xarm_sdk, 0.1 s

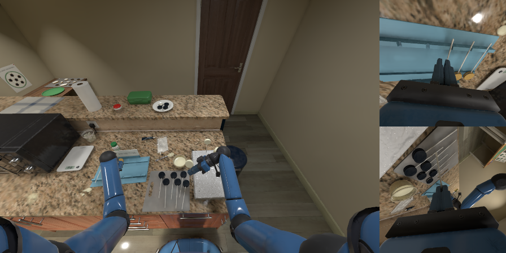R 463 -13 1074, -18 79 -59, -87 15 46, 3. L 529 473 980, 17 23 -96, -7 97 22, 6. Base. Camera 114 -2 1775, 72 -1 -69, -2 -100 0
right.set_servo_cartesian([462.8, -13.2, 1073.9, 141.8, 41.5, -127.3])
right.set_gripper_position(30)
left.set_servo_cartesian([529.2, 472.9, 980.5, 167.0, 10.3, -178.3])
left.set_gripper_position(56)
base.move(0.0, 0.0, 0.0)

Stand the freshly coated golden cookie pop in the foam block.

right.set_servo_cartesian([437.1, -36.3, 1077.1, 158.1, 53.6, -107.4])
right.set_gripper_position(54)
left.set_servo_cartesian([529.5, 486.0, 977.7, 165.1, 9.5, -178.4])
left.set_gripper_position(136)
base.move(-0.1, 0.1, 0.0)
